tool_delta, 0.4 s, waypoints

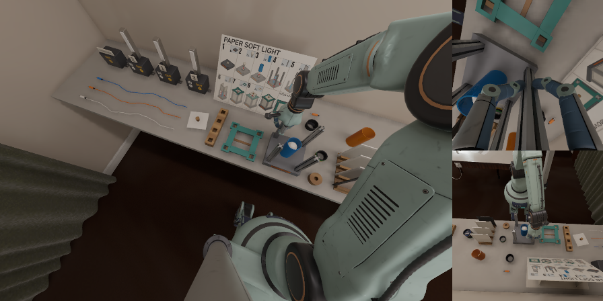R 243 584 332, 1 100 1, 36 -1 93, 16, tips 0 -13 145, 15 9 146, -15 8 146. Base. Camera 702, 0 93 36, 100 0 0

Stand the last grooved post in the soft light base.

R500500506500500501487t500499500i501501500m499500500 B500500500
